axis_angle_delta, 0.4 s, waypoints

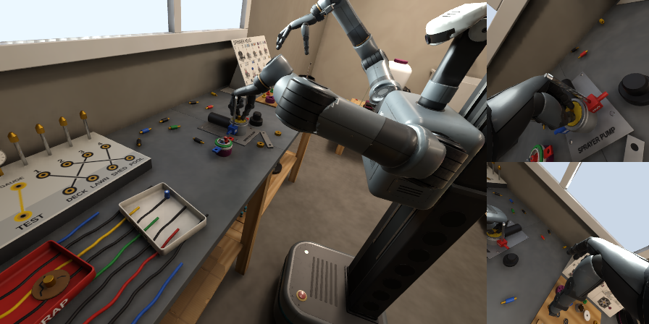R 479 -355 295, 0 0 -100, 100 0 0, 96, tips 17 -13 122, 29 106 123, 6 107 125, -18 107 121. L 585 -75 74, 2 13 -99, -99 15 0, 5, tips 17 -38 123, 25 -58 124, 6 -59 124, -14 -43 56. Base. Camera 365 735 442, 18 -80 -57, -94 -30 13

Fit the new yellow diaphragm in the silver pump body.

right thumb: 0.0 0.0 0.0
left position: 0.0 0.0 -0.2; gripper: 0.0; thumb: 0.1 -1.0 -0.3; index: 0.0 0.4 -0.1; middle: 0.0 0.5 -0.2; ring: 0.0 0.1 0.0
base: 0.0 0.0 0.0
